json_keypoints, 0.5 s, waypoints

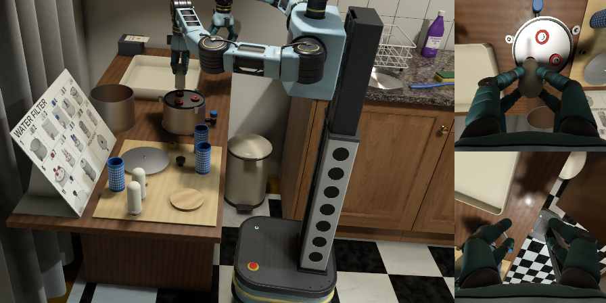R 379 -297 1041, 0 1 -100, -87 -49 -1, 55, tips 18 -36 131, 19 36 131, -19 36 131, -19 -36 131. L 498 -63 1016, 0 0 -100, -4 100 0, 14, tips 19 15 130, 19 -15 131, -19 -15 130, -19 15 131. Base. Camera 193 1479 1681, 6 -84 -54, -99 -12 7
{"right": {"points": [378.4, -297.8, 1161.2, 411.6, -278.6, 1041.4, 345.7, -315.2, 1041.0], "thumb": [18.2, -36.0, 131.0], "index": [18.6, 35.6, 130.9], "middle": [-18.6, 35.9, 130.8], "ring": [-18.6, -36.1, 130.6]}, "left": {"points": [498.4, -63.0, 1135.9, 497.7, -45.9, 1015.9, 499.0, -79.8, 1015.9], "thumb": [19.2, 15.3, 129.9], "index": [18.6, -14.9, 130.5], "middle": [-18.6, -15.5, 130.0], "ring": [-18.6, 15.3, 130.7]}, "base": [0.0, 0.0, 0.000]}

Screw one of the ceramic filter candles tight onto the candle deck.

{"right": {"points": [378.2, -297.9, 1161.1, 411.7, -278.7, 1041.4, 345.6, -315.4, 1040.9], "thumb": [18.5, -35.3, 130.8], "middle": [-18.6, 35.5, 130.9], "ring": [-18.6, -36.4, 130.6]}, "left": {"points": [499.9, -62.6, 1119.0, 498.5, -52.7, 999.0, 501.6, -72.4, 999.0], "thumb": [18.3, 8.2, 127.2], "index": [20.6, 0.1, 124.5], "middle": [-16.6, -2.5, 125.0], "ring": [-16.6, 0.3, 124.7]}, "base": [-0.1, 0.2, 0.000]}
